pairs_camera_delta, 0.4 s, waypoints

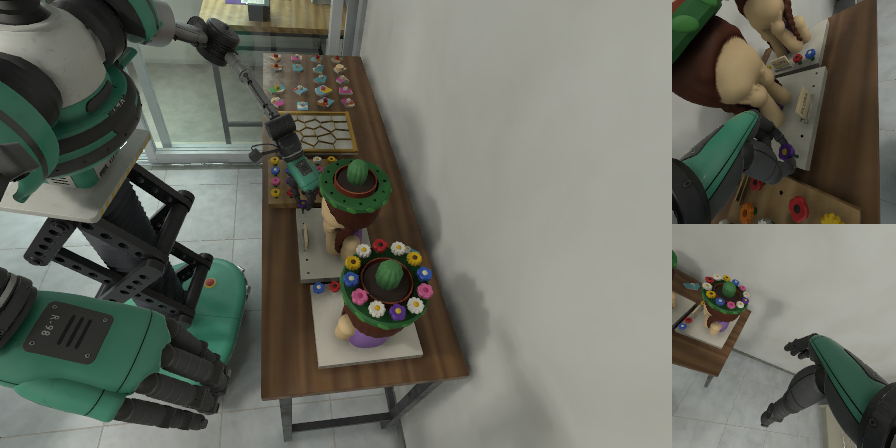R -171 136 333, -10 63 77, 99 11 4, 96, tips 15 -12 123, 21 106 124, 4 106 125, -13 107 122, -28 104 102. L -94 -59 1006, -10 62 77, -74 -57 36, 11, tips 15 -29 124, 15 -65 125, 6 -45 62, -10 -42 56, -22 -42 51. Base. Camera 814, 10 -63 -77

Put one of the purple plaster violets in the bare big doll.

R: position x=+0 y=+0 z=+0 | L: position x=-1 y=+6 z=+8 grip=-11 thumb thumb_x=+1 thumb_y=-13 thumb_z=-3 index index_x=+2 index_y=+13 index_z=-4 middle middle_x=+0 middle_y=+0 middle_z=+0 ring ring_x=+0 ring_y=+0 ring_z=+0 little little_x=+1 little_y=+1 little_z=+0 | base forward=+0 left=+0 turn_left=+0.0
